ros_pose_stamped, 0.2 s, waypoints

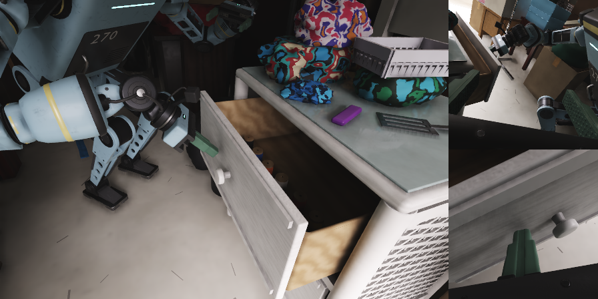R 582 -196 500, 63 37 -69, 50 -87 -1, 0. L 423 205 717, 1 -98 -19, -98 -5 19, 110. Camera 804 -633 843, -33 75 -57, 91 42 4
right_pose: {position: {x: 0.5821, y: -0.1959, z: 0.5004}, orientation: {x: -0.887, y: -0.237, z: -0.382, w: 0.105}}
right_gripper: {position: 0.0000}
left_pose: {position: {x: 0.4227, y: 0.2050, z: 0.7173}, orientation: {x: 0.599, y: -0.488, z: 0.407, w: 0.488}}
left_gripper: {position: 0.1100}

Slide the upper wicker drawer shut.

right_pose: {position: {x: 0.6025, y: -0.1768, z: 0.5003}, orientation: {x: -0.886, y: -0.235, z: -0.385, w: 0.106}}
right_gripper: {position: 0.0003}
left_pose: {position: {x: 0.4226, y: 0.2050, z: 0.7173}, orientation: {x: 0.599, y: -0.488, z: 0.407, w: 0.488}}
